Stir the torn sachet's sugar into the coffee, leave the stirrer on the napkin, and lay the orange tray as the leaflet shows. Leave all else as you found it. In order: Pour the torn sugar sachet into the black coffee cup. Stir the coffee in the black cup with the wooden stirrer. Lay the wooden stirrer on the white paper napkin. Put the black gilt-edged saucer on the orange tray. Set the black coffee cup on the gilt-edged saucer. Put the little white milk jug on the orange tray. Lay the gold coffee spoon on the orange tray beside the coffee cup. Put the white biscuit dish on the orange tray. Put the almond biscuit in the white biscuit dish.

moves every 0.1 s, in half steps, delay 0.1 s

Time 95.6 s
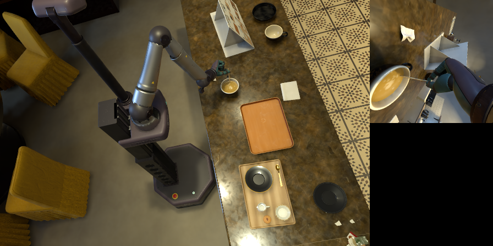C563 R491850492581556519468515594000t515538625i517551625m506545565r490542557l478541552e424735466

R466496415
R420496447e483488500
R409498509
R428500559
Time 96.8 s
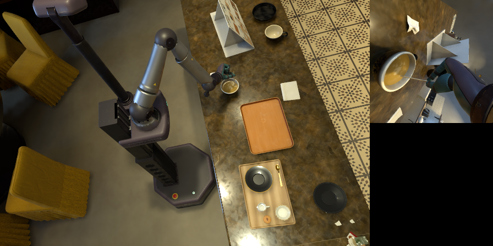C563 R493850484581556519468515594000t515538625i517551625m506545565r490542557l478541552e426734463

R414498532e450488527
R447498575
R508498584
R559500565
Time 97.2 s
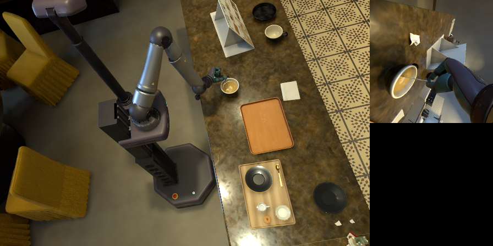C563 R480849485581555519468514594000t515538625i517551625m506545565r490542557l478541552e420732466

R585498511
R582498456
R534498415
R480498407
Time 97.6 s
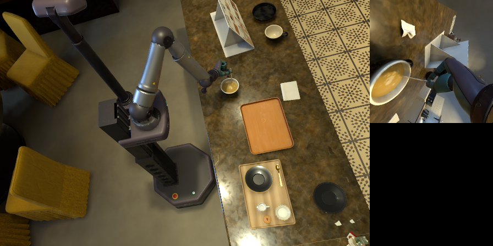C563 R493849489581556519468515594000t515538625i517551625m506545565r490542557l478541552e426734463

R427498442
R405498493
R427498551e449490528
R468498585e452498531
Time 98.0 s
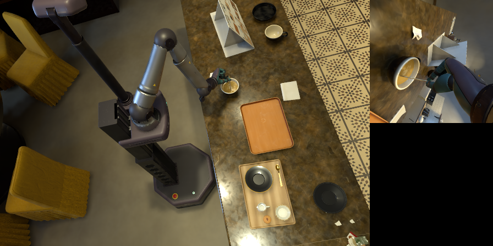C563 R482849481581556519468514594000t515538625i517551625m506545565r490542557l478541552e422732464

R530498580
R573498547
R587498487
R570498435
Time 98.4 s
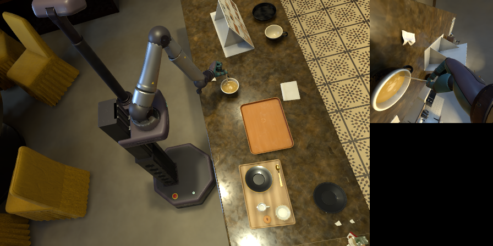C563 R487849493581556519468515594000t515538625i517551625m506545565r490542557l478541552e423734465

R512498408
R457498414
R416498463
R408498516
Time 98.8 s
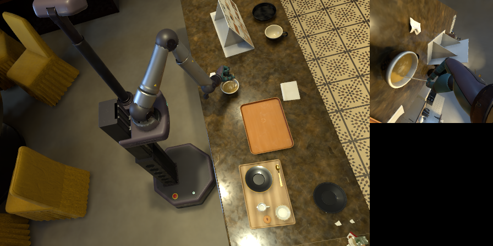C563 R491849481581556519468514594000t515538625i517551625m506545565r490542557l478541552e427733461

R443498569
R491500589
R549500569e497514516
R583500527e525520499
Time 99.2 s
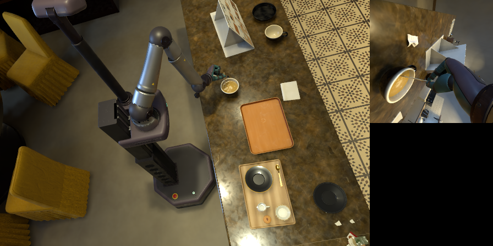C563 R481849491581555519468514594000t515538625i517551625m506545565r490542557l478541552e421732465

R566498471e536514487
R527496436
R482496447
R464498477
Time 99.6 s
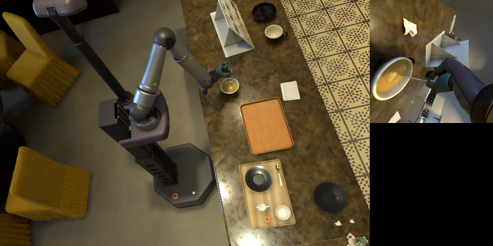C563 R491849487581556519468515594000t515538625i517551625m506545565r490542557l478541552e425733463

R468498501
hold
hold
hold
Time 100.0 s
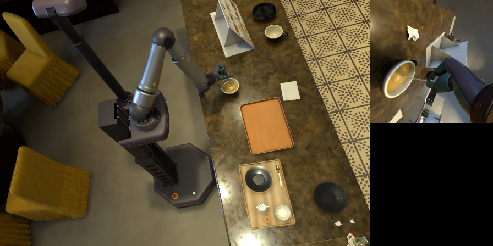C563 R486849487581556519468515594000t515538625i517551625m506545565r490542557l478541552e424733463

hold
hold
hold
hold
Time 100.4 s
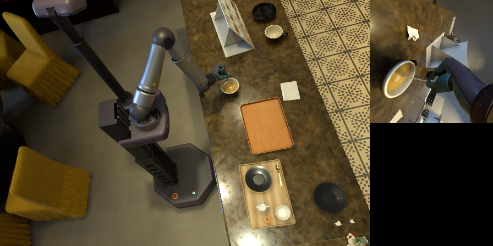C563 R486849486581556519468514594000t515538625i517551625m506545565r490542557l478541552e424732463

hold
hold
hold
hold
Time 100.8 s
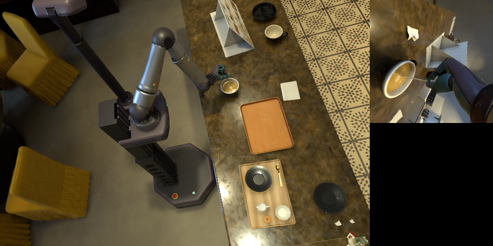C563 R486849486581556519468514594000t515538625i517551625m506545565r490542557l478541552e424732463

hold
hold
hold
hold
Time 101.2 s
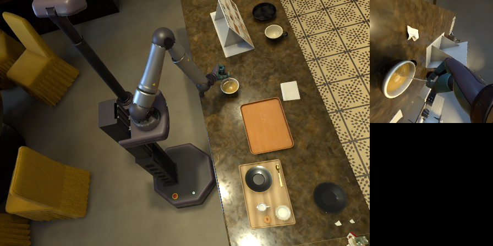C563 R486849486581556519468514594000t515538625i517551625m506545565r490542557l478541552e424732463

hold
hold
hold
hold
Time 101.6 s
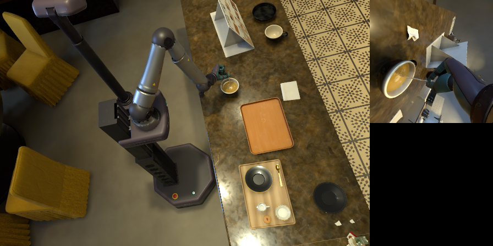C563 R486849486581556519468514594000t515538625i517551625m506545565r490542557l478541552e424732463

hold
hold
hold
hold
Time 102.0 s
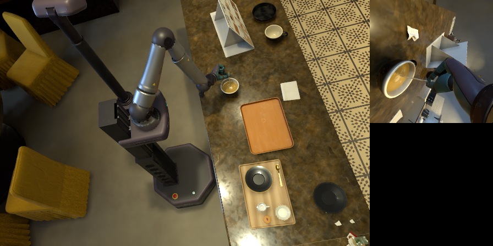C563 R486849486581556519468514594000t515538625i517551625m506545565r490542557l478541552e424732463

hold
R488498485
R477498479
R463498499
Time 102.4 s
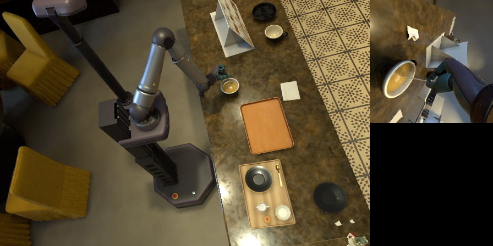C563 R485849486581556519468514594000t515538625i517551625m506545565r490542557l478541552e424732463

R465498532
R500500558
R543500557
R576500510
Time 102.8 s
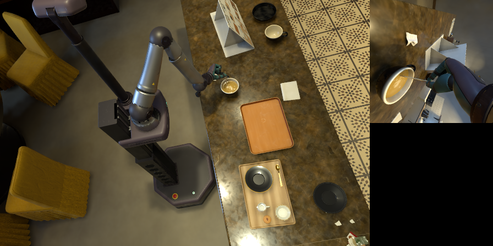C563 R482849491581555519468514594000t515538625i517551625m506545565r490542557l478541552e421732465

R576498458t501509497i501494498
R534496415
R480496407
R427498442
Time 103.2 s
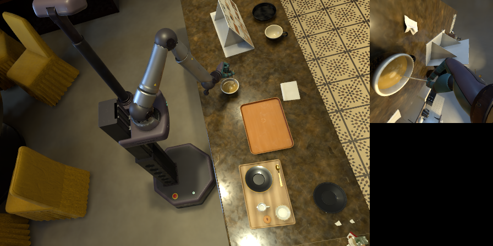C563 R493849487581556519468515594000t515539625i517551626m506545565r490542557l478541552e427734462

R405498493e464488518
R425498552
R468500585
R530500580
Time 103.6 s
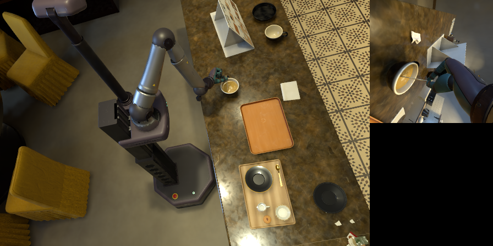C563 R481849483581555519468514594000t515539625i517551626m506545565r490542557l478541552e423731462

R576500548
R587498487
R568498436
R512498408
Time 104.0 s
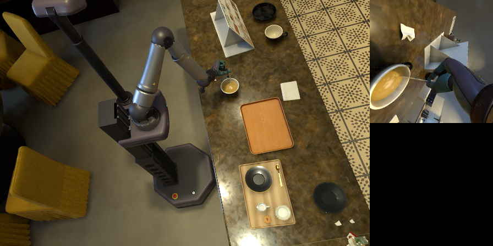C563 R489850493581556519468515594000t515539625i517551626m506545565r490542557l478541552e424733464

R457498414
R415496462
R408496516
R443498569e451494534
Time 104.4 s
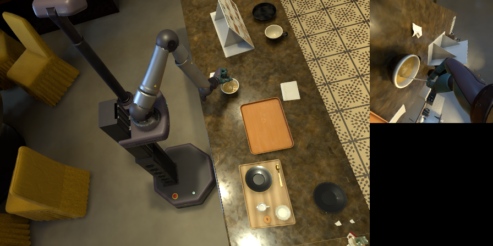C563 R487849479581556519468514594000t515539625i517551626m506545565r490542557l478541552e428732460

R493500588
R550500571
R585498528
R582498463
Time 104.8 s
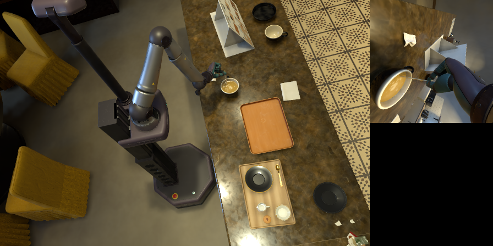C563 R484850493581556519468515594000t515539625i517551626m506545565r490542557l478541552e423732464

R551496419
R487498409
R435498428
R409498485
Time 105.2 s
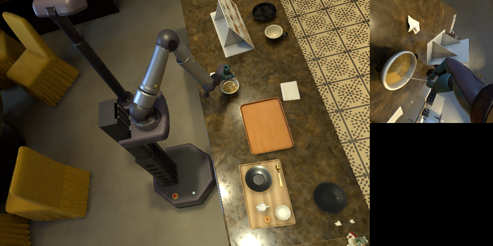C563 R491849482581556519468514594000t515539625i517551626m506545565r490542557l478541552e429732459

R416498538
R464500580
R516500588
R567498554t502507498e507516508
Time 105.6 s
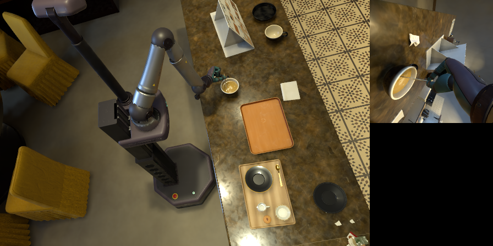C563 R480849488581555519468515594000t515539625i517551626m506545565r490542557l478541552e422731463

R589498503
R571498443
R529498408
R465498413
